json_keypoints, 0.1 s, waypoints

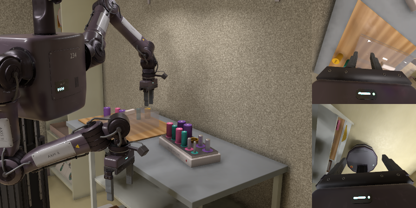R 369 -66 54, 0 0 -100, 0 -100 0, 110. L 116 667 136, 0 0 -100, -5 -100 0, 38. Base. Camera 917 -984 605, -40 88 -25, 91 42 0
{"right": {"points": [369.2, -65.7, 174.2, 369.0, -0.8, 54.1, 369.0, -130.8, 54.3]}, "left": {"points": [115.7, 667.7, 255.9, 114.5, 638.5, 136.0, 117.5, 696.3, 135.9]}, "base": [0.0, 0.0, 0.000]}

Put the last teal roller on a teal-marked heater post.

{"right": {"points": [369.5, -65.9, 173.9, 369.4, -1.0, 53.9, 369.4, -131.0, 54.0]}, "left": {"points": [54.2, 717.9, 252.1, 52.3, 688.3, 132.2, 55.0, 747.0, 132.0]}, "base": [0.1, -0.1, 0.000]}
